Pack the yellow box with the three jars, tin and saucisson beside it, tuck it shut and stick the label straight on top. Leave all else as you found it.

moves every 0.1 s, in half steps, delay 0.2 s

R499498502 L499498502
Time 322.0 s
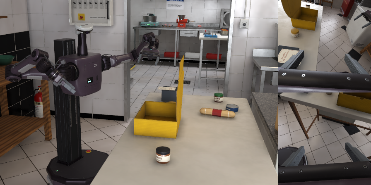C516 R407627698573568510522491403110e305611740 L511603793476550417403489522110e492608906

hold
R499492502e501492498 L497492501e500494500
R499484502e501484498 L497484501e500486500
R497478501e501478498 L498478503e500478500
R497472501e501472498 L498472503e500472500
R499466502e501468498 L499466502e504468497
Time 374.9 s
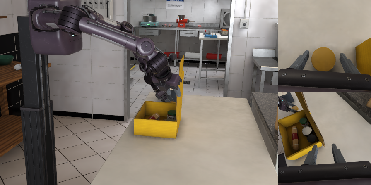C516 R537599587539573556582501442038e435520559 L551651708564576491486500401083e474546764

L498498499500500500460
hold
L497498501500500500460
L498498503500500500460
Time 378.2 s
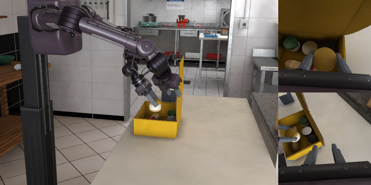C516 R538599587539573556582501442038e435520559 L522624632563577487480500402057e480551717

L500506500
L503522502
L508542502
L511558501
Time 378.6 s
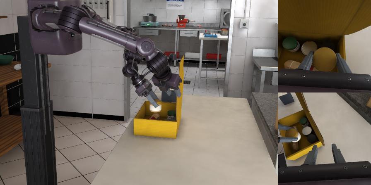C516 R538599587539573556582501442038e435520559 L523625632563577487480500402057e480551717

L509566500
L503566502
L501558503
L496544503
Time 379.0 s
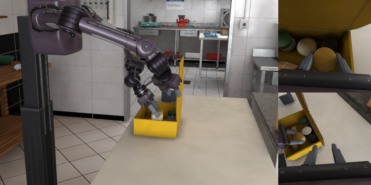C516 R538599587539573556582501442038e435520559 L525639631563577488480500402057e479554714

L496532503
L498524503
L498518503500500500510
L496506503500500500508
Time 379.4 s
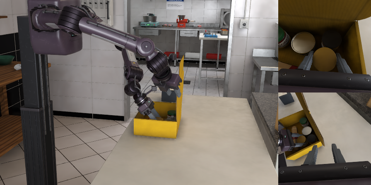C516 R538599587539573556582501442038e435520559 L526649631563577488480500402057e476557710

hold
hold
hold
hold
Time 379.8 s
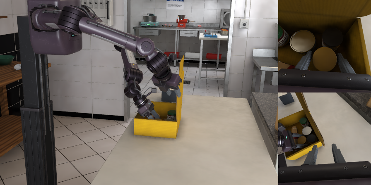C516 R538599587539573556582501442038e435520559 L525651631563577488480500402067e475558709

L496486503
R498498503 L494464503
L487440507
L478420511e520474525
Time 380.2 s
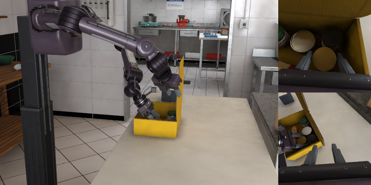C516 R538599587539573556582501442038e435520559 L525650631563577488480500402065e475558710

L482416524500506500473
L497428551500516500500
L516448578498524499500
L529466592498528499500
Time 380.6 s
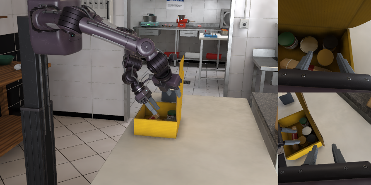C516 R538599587539573556582501442038e435520559 L522635633563577486478500402065e480552717

L533478597500530500500
L533480597500532500500
L532480594498534499500
L532478594498532499500
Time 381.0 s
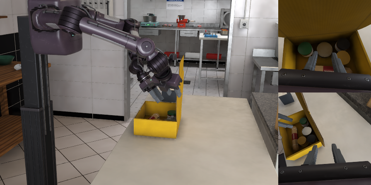C516 R538599587539573556582501442038e435520559 L527626652559576474459500409038e484540741

L533478597498532499500
L534480595498532499500
L533480597498532499500e466470561
R499498502 L531480596498532499500
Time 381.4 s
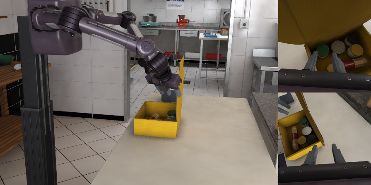C516 R538599587539573556582501442038e435520559 L535622672551576459438499421038e478530764

L532480594498532499500
L532480594500534500500
L534472581500534500500
L541460558498536499500
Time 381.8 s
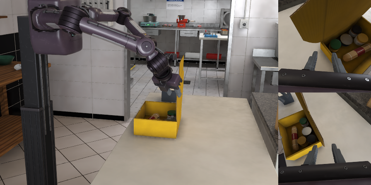C516 R538599587539573556582501442038e436520559 L543617696539574446419499441038e470525777

L547446522498536499500
L551436487500534500500
L544438470500528500500
L531450469500520500500
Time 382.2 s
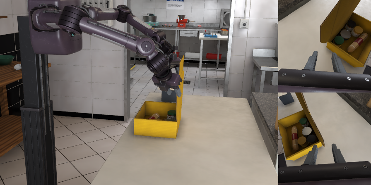C516 R538599587539573556582500442038e436520559 L554608706523574436406499465038e470521777

L516468479500512500500
L504486493
hold
hold
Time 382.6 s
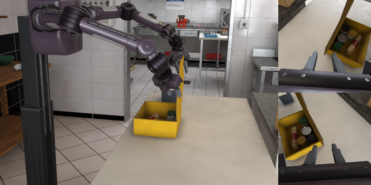C516 R538599587539573556582501442038e435520559 L560599700514574434402499478038e477517767

hold
hold
hold
hold
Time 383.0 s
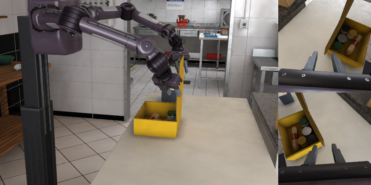C516 R538599587539573556582501442038e435520559 L560599700514574434402499478038e477517766

L496500500
hold
hold
hold
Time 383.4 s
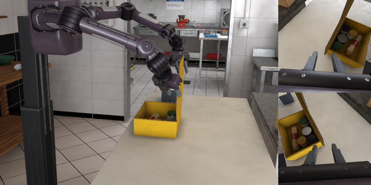C516 R538599587539573556582501442038e435520559 L560599700514574434402499478038e477517766

R501510510 L499510490
R508522518 L501522478
R517534528 L504534468
R519538531499500502500 L508538465
R516534529 L504534468
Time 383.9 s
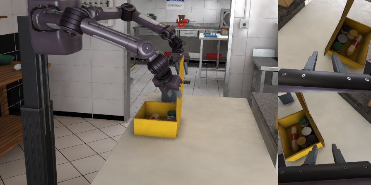C516 R538601588539573556582501442038e437521560 L560601699514574434402499478038e478519764

R509522521 L502522476
R501510510 L497510489500500500500
R498500503 L495500497e505526487
Le505534491
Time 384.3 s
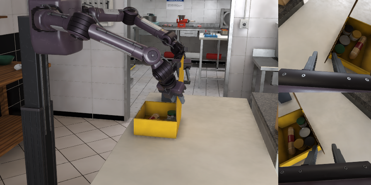C516 R543609595538574556582501443038e442526565 L563609691514574434402499478038e481524758

Le501534489
Le503532486
Le503530483
Le504528481
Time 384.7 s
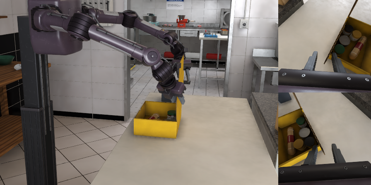C516 R543610595538574556582501442038e443526565 L562609690514574434402499478038e481529758

L496498500e505528480
Le504528477
Le506526473
Le505524471
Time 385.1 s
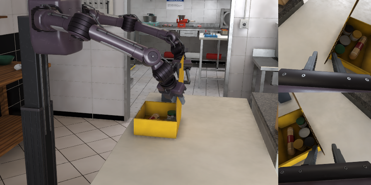C516 R543610595538574556582501442038e443526565 L563610691514574434402499478038e481535757

Le505524471
Le505522471
Le506520469
Le505516466
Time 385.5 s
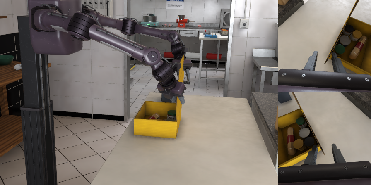C516 R543610595538574556582501442038e443526565 L563609691514574434402499478038e480541755

Le505514466
Le507514467
Le506512469
Le506508469
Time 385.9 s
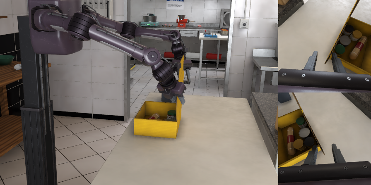C516 R543610595538574556582501442038e443526565 L563609691514574434402499478038e480546751

Le506506469
Le505506471
hold
Re506516510 L493498501
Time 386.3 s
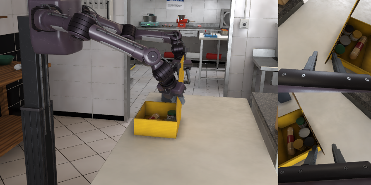C516 R543610595538574556582501442038e443526565 L563610691514574434402499478038e480549747

Re507528508 Le505496482
Re508530511
Re508528514
Re512528516
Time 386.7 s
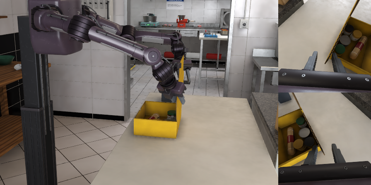C516 R543610595538574556582501442038e442529565 L563610691514574434402499478038e480551745

Re513528519
Re514526520
Re513526521
Re514526524
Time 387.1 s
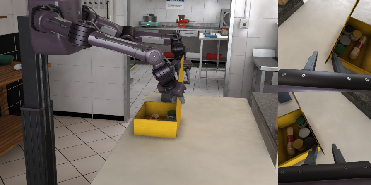C516 R543610595538574556582501442038e442534566 L563610690514574434402499478038e480551745

Re516524525
Re518520526
Re518518529
Re518516529
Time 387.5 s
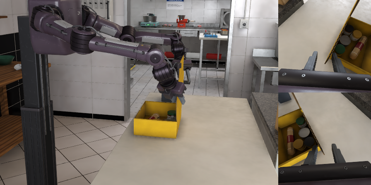C516 R543610595538574556582501442038e443540568 L563610691514574434402499478038e480551745

R495498502e518514529
Re519514531
hold
Re517508528
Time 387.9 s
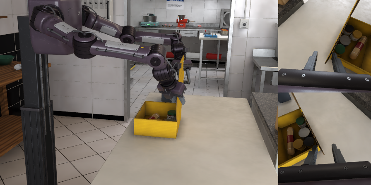C516 R544610595538574556582501443038e444545572 L563610691514574434402499478038e480551745

hold
R492500507502500501500e517506528
R494496503500502500462e514508524 L491498500500500500462
R482500511500504500500 L484498500500496500500
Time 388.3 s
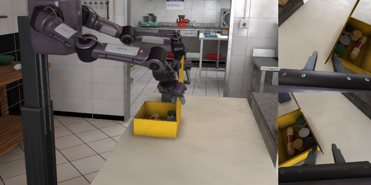C516 R543610595538574556582501443038e446548575 L563610691514574434402499478038e480551745

R475496511500508500500 L473498499500490500500e476532535
R468496512500512500500e456536473 L464496498500488500500
R469494515501512498500e455524470 L463496497498490499500
R471496516501512498500e459520475 L467496497498490499500
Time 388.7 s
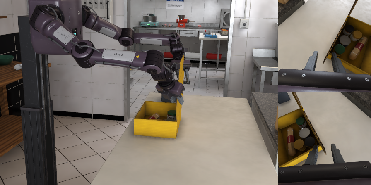C516 R542610595539574555581501441034e441555575 L562610691516574434403499476037e476556750

R475498511500514500500e464518482 L473498499500486500500
R482498508500518500500 L479498500500482500500
R483498509498522499500 L479498497503478499500
R481498513497530501500 L477498496503472499500
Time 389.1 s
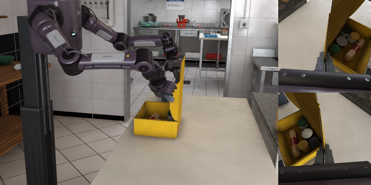C516 R535610599545573551574502433003e430561568 L554609690522573436406499467002e468564757

R483498513499534502500 L479498493500466500500
R487498515500536500500 L480498491500464500500
R489498515500536500500 L483498490502466501500
R491498516500536500500 L485498487502466501500
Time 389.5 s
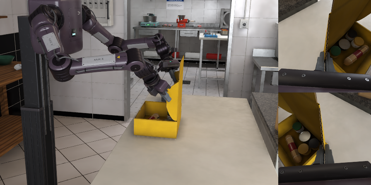C516 R532610601554574540559501419003e420567566 L550609689535574442415500447002e459571762

R493498517500536500500 L487498486500466500500
R493498517500536500500 L486498485500466500500
R495498518500534500500 L486498485500466500500e487524479
R495498518500536500500 L487498483500466500500
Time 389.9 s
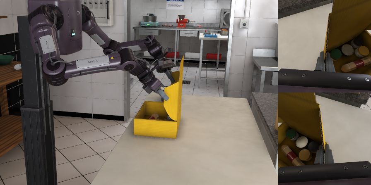C516 R531609605563574523534501406003e415571567 L547609686550574455433500426002e453575763

R497498517500536500500 L489498482500466500500
R497498517500536500500 L489498482500466500500
R497498517500536500500 L490498481500466500500
R499498518499536497500 L490500481499466497500
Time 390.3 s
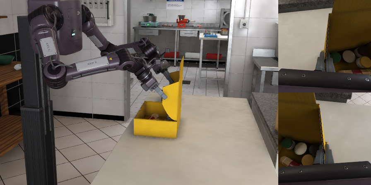C516 R530609609567574505507500400003e414575571 L545609683560574470456500410002e450580759

R497500517498534495500 L487500481498470495500
R489506515497522485500e495486484 L480506486497480485500
R477512512496510475500e487460449 L472512493494490474500e519452559
R468516512494502469500 L466518499493500471500
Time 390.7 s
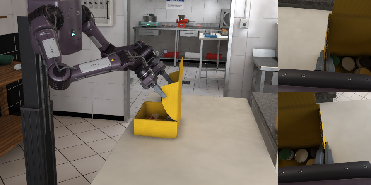C516 R530610613567573486480500402003e417578575 L543609680567573487481500402002e451581756

R469520510494500469500 L468522500493502471500
R473522508494498469500 L472524500494502469500
R475524507493498471500 L473528503494504469500
R475528507494500469500 L475532504494504469500
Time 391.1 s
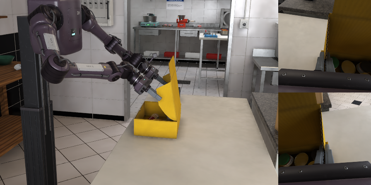C516 R525613614579559480475501403003e416566564 L538612680580559488486499401002e457568768

R476532505493500468500 L476536505494502469500
R478532506493500468500 L479538504494502469500
R481532505493500468500 L482538504494502469500
R485530506493500471500 L486536504495500472500
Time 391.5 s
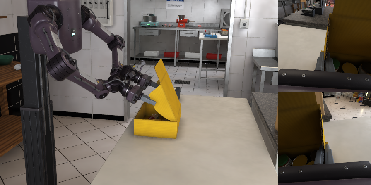C516 R518619615592533478476503403003e422567567 L532618681593533485486497401002e461568763

R491522504496500479500 L489530503497500477500
R494514503497500489500 L495520502499502486500
R496504503498502495500 L497512501
hold
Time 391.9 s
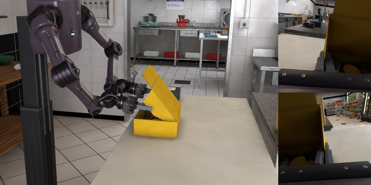C516 R515625616597512478477504403003e422576577 L528624682598513485485496401002e457577754

R499498502499500502500
hold
hold
hold
